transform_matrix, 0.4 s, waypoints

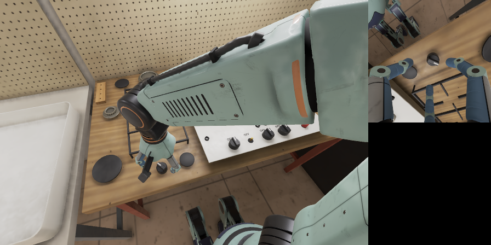R 271 196 899, 0 -1 -100, 86 52 0, 76, tips 0 -46 146, 40 23 147, -40 23 147. Base. Head -17 53. Camera 65 188 1349, 58 -18 -79, -30 -96 0
matrix: -0.516 0.857 0.000 0.271 0.857 0.516 -0.007 0.196 -0.006 -0.003 -1.000 0.899; gripper: 0.076; thumb: 0.000 -0.046 0.146; index: 0.040 0.023 0.147; middle: -0.040 0.023 0.147
base: 0.000 0.000 0.000
head: -0.300 0.918

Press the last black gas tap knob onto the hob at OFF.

matrix: -0.521 0.853 0.000 0.269 0.853 0.521 0.002 0.203 0.002 0.001 -1.000 0.877; gripper: 0.077; thumb: 0.000 -0.046 0.147; index: 0.041 0.023 0.147
head: -0.297 0.922
